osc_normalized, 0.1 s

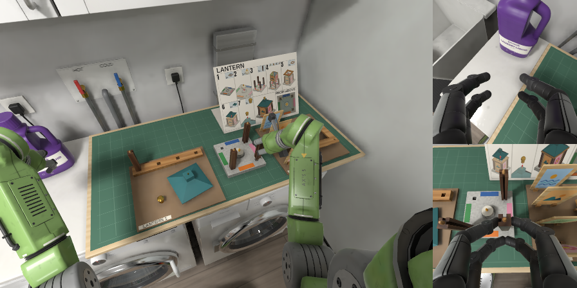R 574 -272 129, 56 10 -82, 20 -98 1, 13, tips 18 -14 145, 18 15 146, -18 6 141, -18 -4 142. L 530 458 201, 41 40 -82, 70 -71 0, 50, tips 18 33 146, 18 -33 146, -18 -33 147, -18 33 146. Base. Camera 110 -13 712, 65 -11 -75, -17 -98 0

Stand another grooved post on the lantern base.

[-0.002, -0.001, -0.015, 0.000, 0.000, 0.000, 1.00, 0.000, 0.000, 0.000, 0.000, 0.000, 0.000, 0.000, 0.000, 0.000, 0.000, 0.000, 0.000, 0.000, 0.000, 0.000, 0.000, 0.000, 0.000, 0.22, 0.000, 0.000, 0.000, 0.000, 0.000, 0.000, 0.000, 0.000, 0.000, 0.000, 0.000, 0.000, 0.000, 0.000, 0.000]
